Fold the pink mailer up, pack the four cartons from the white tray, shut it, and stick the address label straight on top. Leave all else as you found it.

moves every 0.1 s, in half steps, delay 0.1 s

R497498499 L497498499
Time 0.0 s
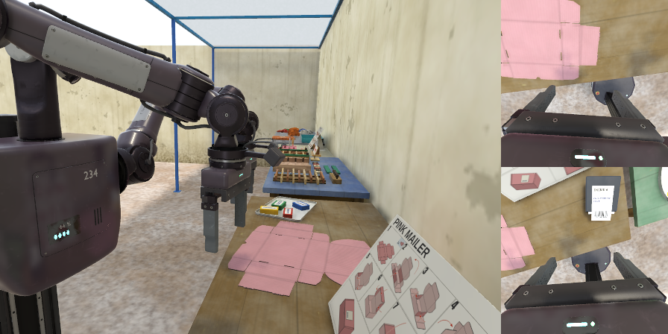C512 R490561382500600500464500407110e411475352 L496569471500600500464500407110e429489508

R497496499 L497496499
R497490499e503494501 L497490499e503492498
R496482497e504484500 L497482499e504482500
R496474497e504476500 L497474499e504474500
R497468499e505470502 L496466497e504468500
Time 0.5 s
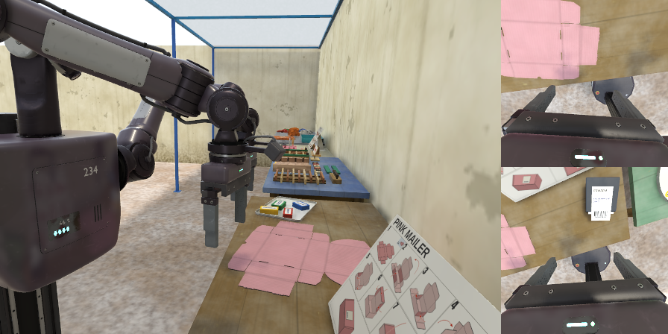C512 R490558382500600500464500407110e411474352 L496566471500600500464500407110e429487507

R497462499e504464503 L496460497e503462498
R497454499e502460503 L497454499e503456496
R496448497e500458504 L497446499e502454495
R496450497e501458502 L497448499e503456496
R496456497e504460503 L497456499e503458498
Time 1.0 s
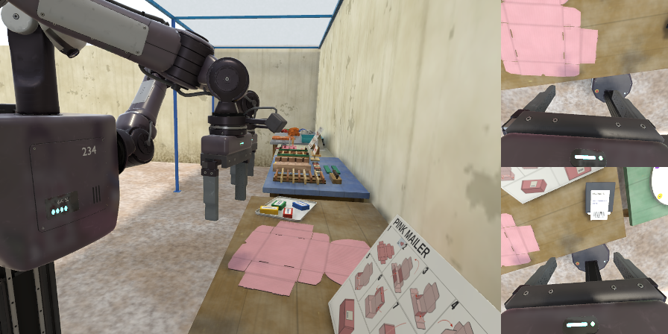C512 R490546382500600500464500407110e411463352 L496554471500600500464500407110e428476507

R497460499e505462502 L497462499e504460500
R497460499e505462502 L497460499e504460500
R497458499e504462503 L496458497e503460498
R497460499e504462503 L496458497e503460498
R496458497e504462503 L495458498e503460498
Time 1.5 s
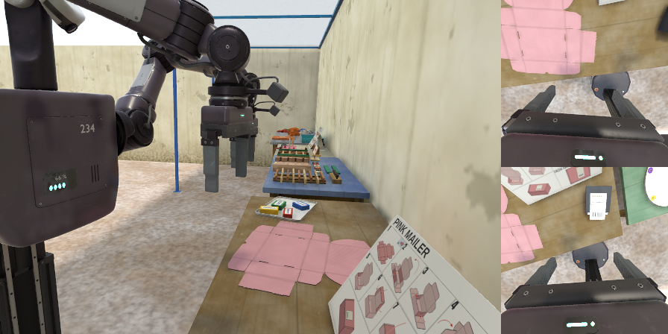C512 R490534382500600500464500407110e411452352 L496543471500600500464500407110e428465507

R496460497e504462500 L496460500e504460500
R497460499e505462502 L497460499e504460500
R497458499e504462503 L499458498e503458498
R496458497e504462503 L497458499e503460498
R495460498e504462500 L496460497e504460500
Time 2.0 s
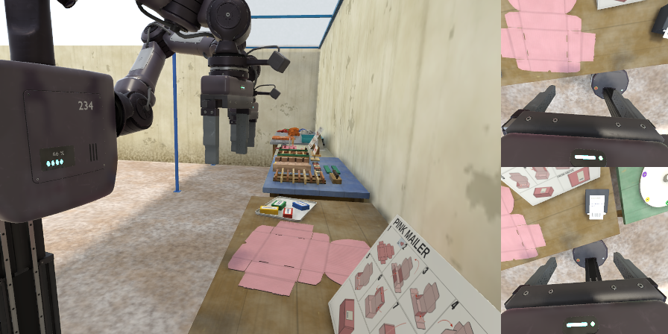C512 R490523382500600500464500407110e411441352 L496532471500600500464500407110e428454507

R496458500e504462503 L496458497e504460500
R497460499e504462503 L497458499e503460498
R496462497e505462502 L497460499e504460500
R496460497e505462502 L496458497e504458500
R497456499e504462503 L495456498e503458498
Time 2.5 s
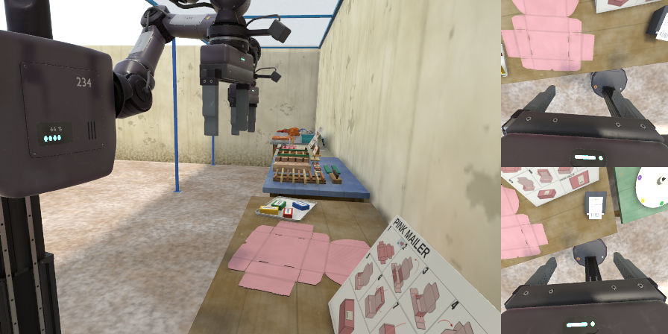C512 R490512382500600500464500407110e411430352 L496521471500600500464500407110e428443507

R497460499e505462502 L496460500e503460498
R496460497e505462502 L497460499e504460500
R496458497e504462503 L496456497e506460499
R497458499e504462503 L496458497e503460498
R496460500e504462503 L497460499e503460498
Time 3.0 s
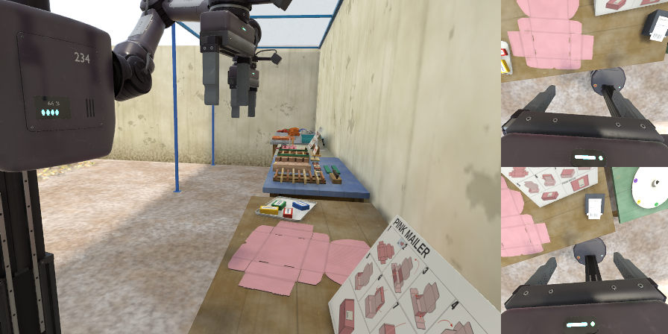C512 R490501382500600500464500407110e411418352 L496509471500600500464500407110e428431507

R495460498e505462502 L497460499e504460500
R496460497e505462502 L497458499e504460500
R496460497e505462502 L496460497e503460498
R497460499e505462502 L496460497e503460498
R497464499e507462501 L495464498e507462501
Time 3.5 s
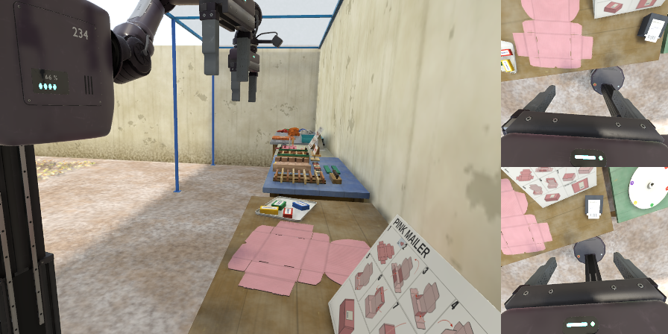C512 R490490382500600500464500407110e411407352 L496498471500600500464500407110e428420507

R496472497e510466501 L496472500e508466502
R496482497e507476501 L497480499e507476501
R497490499e505490502 L497488499e506488499
hold
hold
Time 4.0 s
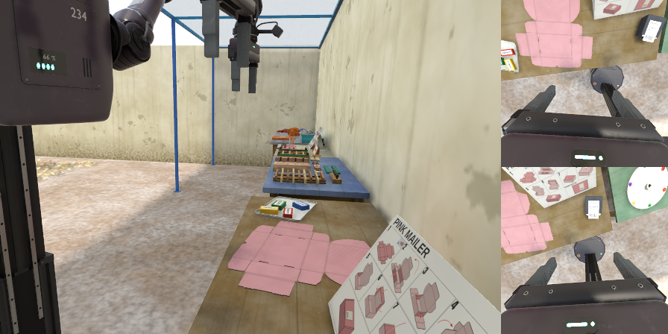C512 R490485382500600500464500407110e412399352 L496493471500600500464500407110e429413508

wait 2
B500501500
B500504500
B500509501
B501515501
B501520501
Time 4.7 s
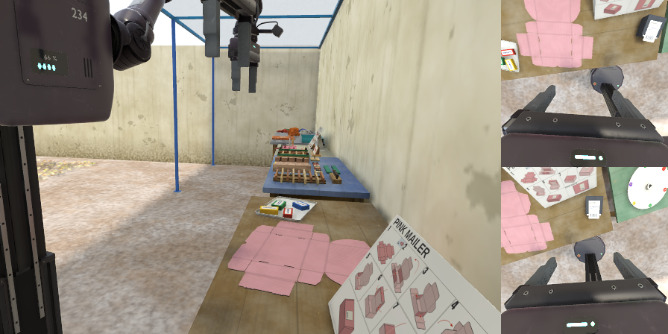C512 R491485383500600500464500407110e412399353 L496493472500600500464500407110e429413509

B501525502
B501529503
B502533503
B502537502
B502541502
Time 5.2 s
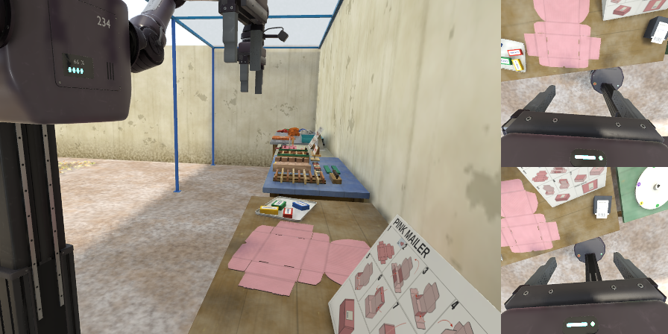C512 R497485398500600500465500406110e419400367 L502493487500600500465500406110e434413523

B502545503
B502548504
B502550504
B503552504
B503554504
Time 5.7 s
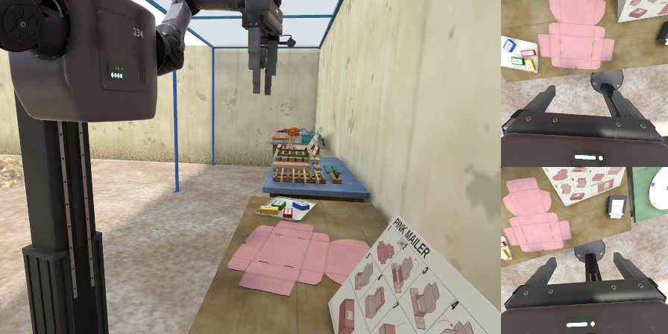C512 R507485422500600500466500406110e429400390 L511493512500600500466500406110e443413547

B502555504
R495498496 B502556504
B503556504
B503555504
B502555504
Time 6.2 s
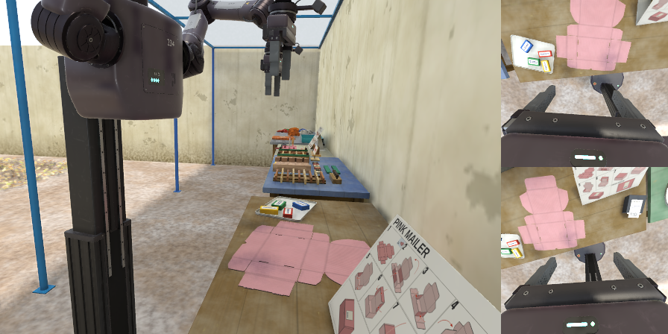C512 R519485453500600500468500405110e441399419 L521493542500600500468500405110e453413576

B502554504
B503552504
B503550504
B502548503
B502545503
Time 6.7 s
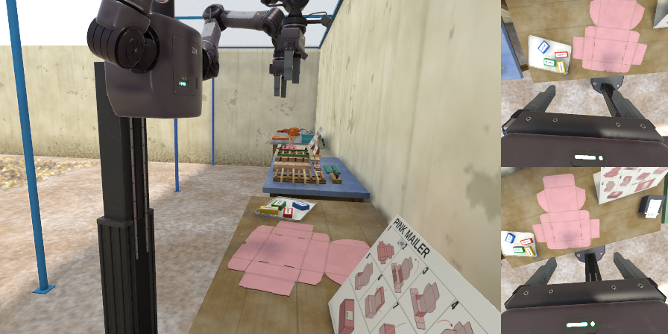C512 R530485482500600500469500405110e453399447 L531493571500600500469500405110e463413604

B502541503
B502538503
B501534502
B501529502
L495498496 B501525502
